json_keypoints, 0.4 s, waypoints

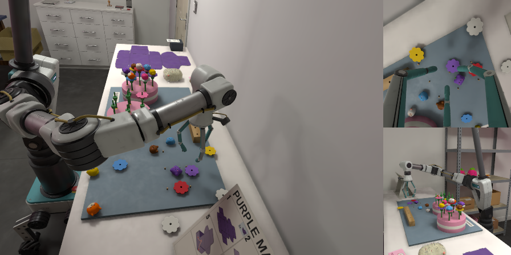R 672 -310 99, -1 0 -100, -83 -56 0, 61, tips 0 -37 199, 32 19 200, -32 18 200. Base. Camera 505 -844 652, 20 76 -62, 98 -17 11
{"arm": {"points": [672.5, -309.9, 219.2, 705.3, -286.9, 99.1, 638.0, -332.2, 99.4], "thumb": [0.0, -36.8, 198.9], "index": [32.1, 18.6, 199.5], "middle": [-32.0, 18.5, 199.5]}, "base": [0.0, 0.0, 0.000]}

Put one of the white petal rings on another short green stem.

{"arm": {"points": [758.2, -452.9, 163.0, 792.0, -431.2, 42.8, 723.7, -475.5, 43.2], "thumb": [0.0, -37.0, 199.0], "index": [31.6, 18.1, 199.6], "middle": [-31.6, 18.2, 199.6]}, "base": [-0.1, -0.1, 0.000]}
